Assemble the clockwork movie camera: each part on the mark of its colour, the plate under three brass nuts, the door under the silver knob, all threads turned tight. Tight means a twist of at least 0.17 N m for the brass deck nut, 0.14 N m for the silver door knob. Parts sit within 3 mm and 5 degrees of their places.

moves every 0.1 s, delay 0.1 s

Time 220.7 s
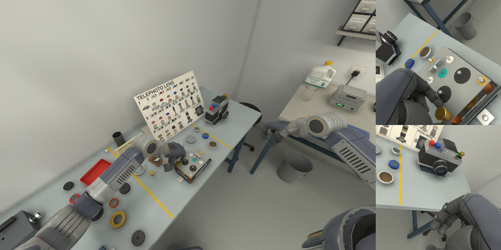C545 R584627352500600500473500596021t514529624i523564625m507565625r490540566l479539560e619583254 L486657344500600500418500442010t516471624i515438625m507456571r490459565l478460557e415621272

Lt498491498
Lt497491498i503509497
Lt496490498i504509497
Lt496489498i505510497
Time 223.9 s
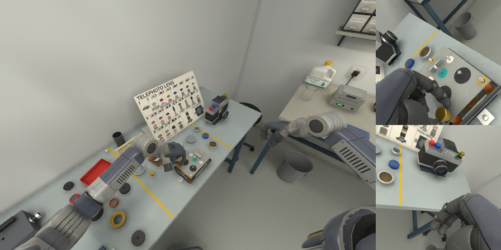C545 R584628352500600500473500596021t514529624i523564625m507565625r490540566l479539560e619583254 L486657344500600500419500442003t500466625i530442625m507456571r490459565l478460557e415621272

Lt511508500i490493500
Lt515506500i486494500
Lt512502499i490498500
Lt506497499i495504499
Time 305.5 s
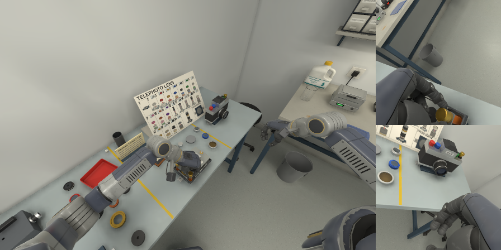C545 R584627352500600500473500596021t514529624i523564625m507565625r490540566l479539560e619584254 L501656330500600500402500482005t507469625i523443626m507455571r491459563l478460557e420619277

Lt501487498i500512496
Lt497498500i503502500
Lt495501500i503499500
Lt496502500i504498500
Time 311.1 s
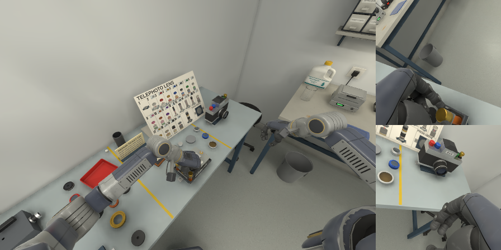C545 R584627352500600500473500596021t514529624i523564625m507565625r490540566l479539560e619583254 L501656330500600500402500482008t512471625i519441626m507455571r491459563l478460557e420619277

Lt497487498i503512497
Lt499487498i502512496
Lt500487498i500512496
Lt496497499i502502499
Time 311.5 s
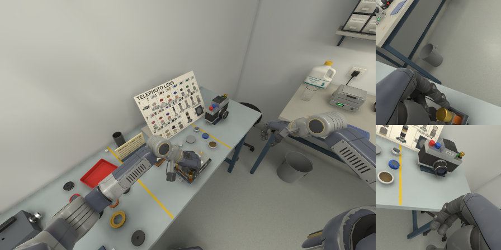C545 R584627352500600500473500596021t514529624i523564625m507565625r490540566l479539560e619584254 L501656330500600500402500482002t505467625i526445626m507455571r491459563l478460557e420619277

Lt495500500i503499500
Lt496502500i504498500
Lt500504500i501496500
Lt506507500i495494500
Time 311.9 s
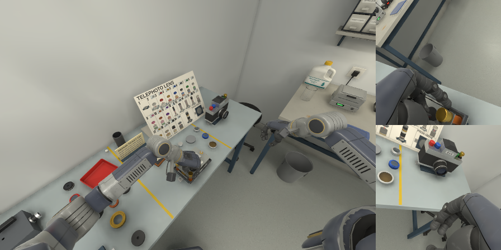C545 R584628352500600500473500596021t514529624i523564625m507565625r490540566l479539560e619584254 L501657330500600500402500482005t500468624i529443626m507455571r491459563l478460557e420619277

Lt512508500i488493500
Lt514506500i487495500
Lt510501500i492500500
Lt505494499i497506499
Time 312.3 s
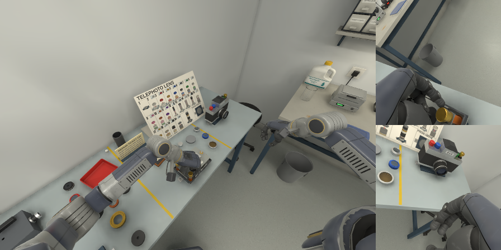C545 R584627352500600500473500596021t514529624i523564625m507565625r490540566l479539560e619584254 L501656330500600500402500482015t515475625i516436626m507455571r491459563l478460557e420619277

Lt502489498i501511498
Lt501488498i502511498
Lt498490498i502510497
Lt497490498
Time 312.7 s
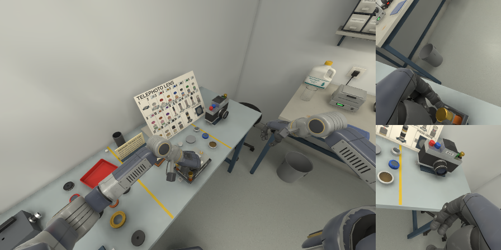C545 R584627352500600500473500596021t514529624i523564625m507565625r490540566l479539560e619583254 L501656330500600500402500482009t516471624i516440626m507455571r491459563l478460557e420619277

Lt496490498i502510497
Lt496489498i503511497
Lt496488498i504511497
Lt497487498i504512497
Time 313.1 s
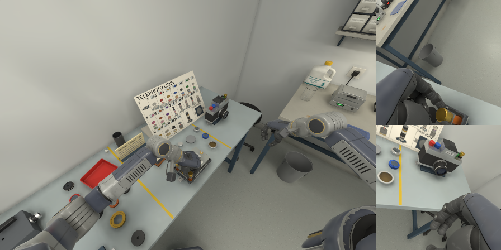C545 R584627352500600500473500596021t514529624i523564625m507565625r490540566l479539560e619584254 L501656330500600500402500482008t510471625i519441626m507455571r491459563l478460557e420619277

Lt498487498i503512497
Lt500487498i502512497
Li500512496
Lt496499500i504501500
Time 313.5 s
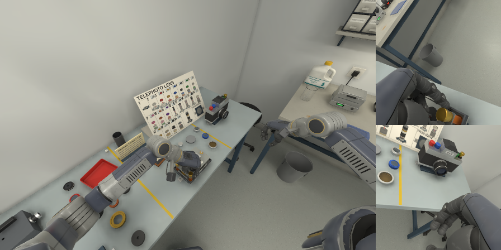C545 R584627352500600500473500596021t514529624i523564625m507565625r490540566l479539560e619584254 L501656330500600500402500482002t504467625i526445626m507455571r491459563l478460557e420619277

Lt494501500i504498500
Lt496503500i502497500
Lt503506500i497494500
Lt511508500i491493500
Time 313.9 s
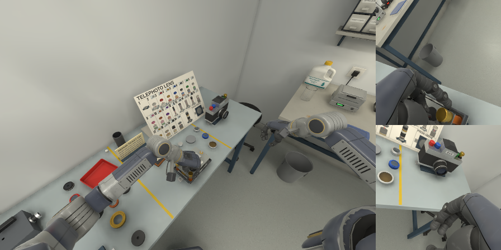C545 R584628352500600500473500596021t514529624i523564625m507565625r490540566l479539560e619584254 L501656330500600500402500482006t500469625i529442626m507455571r491459563l478460557e420619277

Lt515507500i487493500
Lt512503499i490497499
Lt507497499i495503499
Lt502491498i499510498
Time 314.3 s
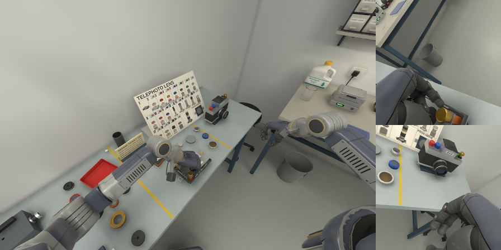C545 R584627352500600500473500596021t514529624i523564625m507565625r490540566l479539560e619584254 L501656330500600500402500482014t515475624i516436626m507455571r491459563l478460557e420619277

Lt501488498i501512498
Lt498490498i502511498
hold
L499500499t497490498
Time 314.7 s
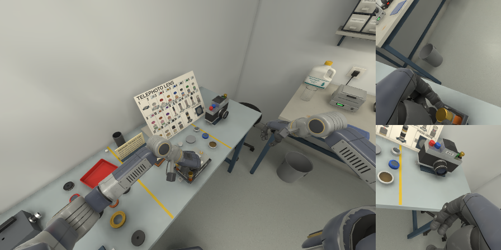C545 R584627352500600500473500596021t514529624i523564625m507565625r490540566l479539560e619583254 L501656330500600500402500482009t515472624i516441626m507455571r491459563l478460557e420619277

Lt496489498i503510497
Lt496488498i504511497
Lt496487498i505511497
Lt497487498i504512497
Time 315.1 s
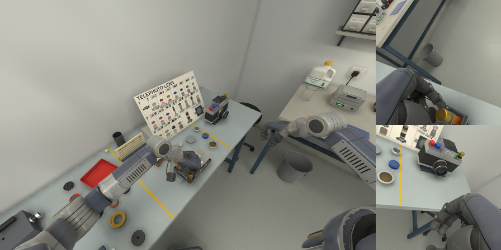C545 R584627352500600500473500596021t514529624i523564625m507565625r490540566l479539560e619584254 L501656330500600500402500482007t510470625i521442626m507455571r491459563l478460557e420619277

Lt498486498i502512496
Li499512496
Lt496497500i502501500
Lt495500500i504498500
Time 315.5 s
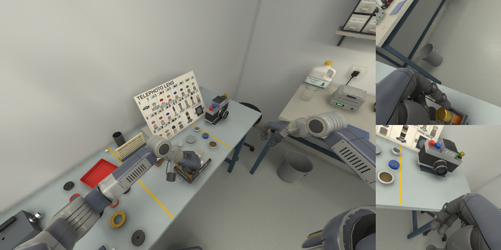C545 R584627352500600500473500596021t514529624i523564625m507565625r490540566l479539560e619584254 L501656330500600500402500482002t504467625i527446626m507455571r491459563l478460557e420619277

Lt495501500
Lt500504500i500495500
Lt507507500i493493500
Lt513508500i487493500
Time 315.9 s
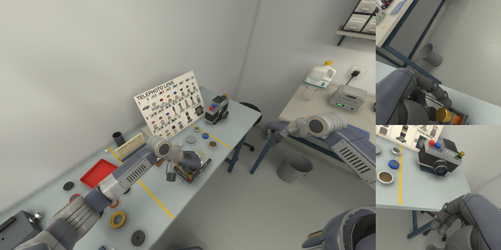C545 R584628352500600500473500596021t514529624i523564625m507565625r490540566l479539560e619583254 L501657330500600500402500482008t502470625i527440626m507455571r491459563l478460557e420619277

Lt514506499i488495500
Lt509500499i493501500
Lt504493499i498507499
Lt501488498i500512498
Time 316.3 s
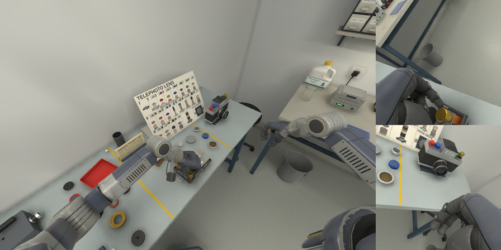C545 R584627352500600500473500596021t514529624i523564625m507565625r490540566l479539560e619584254 L501657330500600500402500482012t516473624i516439626m507455571r491459563l478460557e420619277

Lt498489498i501511497
Li502510497
Lt497490498i502510497
Lt497490498i503510497
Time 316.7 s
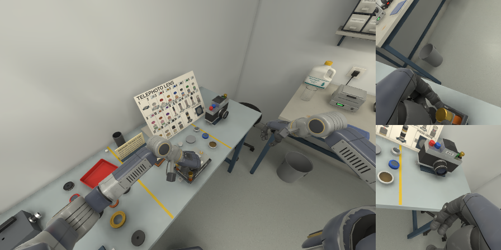C545 R584627352500600500473500596021t514529624i523564625m507565625r490540566l479539560e619584254 L501657330500600500402500482009t514472624i516440626m507455571r491459563l478460557e420619277

Lt497489498i504511497
Lt497488498i505511497
Lt497487498i504512497
Lt498487498i502512497
